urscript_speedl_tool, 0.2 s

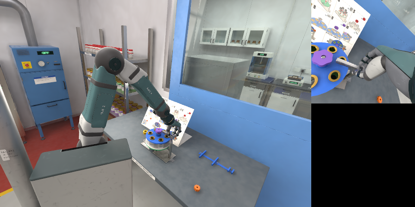R 126 540 759, -8 99 7, 88 4 48, 20, tips 16 28 124, 22 62 126, 4 63 125. Base. Camera 729, 2 40 92, 100 -5 0

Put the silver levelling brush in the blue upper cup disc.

speedl(in_tool([-0.001, 0.001, 0.040, 0.00, 0.00, 0.00]), a=5)
rq_move(242)
set_thumb([0.000, 0.000, 0.000])
set_index([0.000, 0.000, 0.000])
set_middle([0.000, 0.000, 0.000])
set_base([0.000, 0.000, 0.00])
